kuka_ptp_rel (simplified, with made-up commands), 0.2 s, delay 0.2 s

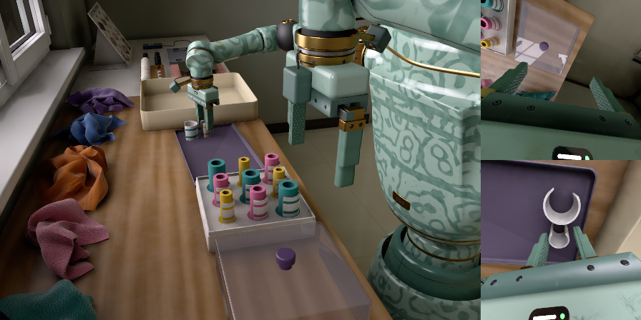R joints 92 81 -82 90 -124 102 -38, 479 -536 43, -1 -1 -100, 25 -97 1, 43. L joints 141 41 -99 91 163 -130 98, 528 229 309, 0 0 -100, 0 100 0, 110. Torso joints 182. Base. Camera 774 638 552, -29 -83 -47, -94 34 -2

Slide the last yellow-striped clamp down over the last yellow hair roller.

R: PTP_REL {A1 0.21, A2 0.02, A3 0.08, A4 0.00, A5 -0.14, A6 0.37, A7 -0.19}
R: GRIP(27.2)
